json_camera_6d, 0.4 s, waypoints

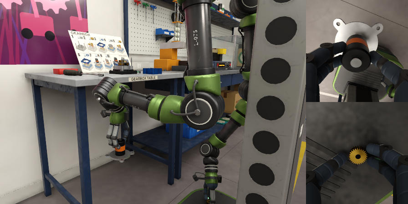R 270 471 918, -1 98 20, 6 -20 98, 29, tips 0 -24 145, 12 23 147, -12 23 147. L -135 166 785, -1 98 20, 46 -17 87, 33, tips 0 25 145, 12 -24 146, -12 -25 146. Base. Camera 918, 1 -98 -20
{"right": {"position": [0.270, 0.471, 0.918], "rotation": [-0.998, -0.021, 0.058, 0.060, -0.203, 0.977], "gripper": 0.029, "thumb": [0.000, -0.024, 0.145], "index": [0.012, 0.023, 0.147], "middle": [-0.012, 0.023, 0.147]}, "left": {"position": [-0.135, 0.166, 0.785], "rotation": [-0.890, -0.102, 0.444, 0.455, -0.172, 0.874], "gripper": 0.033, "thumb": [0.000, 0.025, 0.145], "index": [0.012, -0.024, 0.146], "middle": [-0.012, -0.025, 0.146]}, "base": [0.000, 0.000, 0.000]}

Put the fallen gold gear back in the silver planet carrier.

{"right": {"position": [0.270, 0.471, 0.917], "rotation": [-0.998, -0.021, 0.057, 0.061, -0.203, 0.977], "gripper": 0.019, "thumb": [0.000, -0.019, 0.145], "index": [0.012, 0.018, 0.147], "middle": [-0.012, 0.018, 0.147]}, "left": {"position": [-0.136, 0.165, 0.786], "rotation": [-0.890, -0.101, 0.444, 0.455, -0.171, 0.874], "gripper": 0.018, "thumb": [0.000, -0.003, 0.134], "index": [0.012, -0.001, 0.137], "middle": [-0.012, -0.002, 0.137]}, "base": [0.000, 0.000, 0.000]}
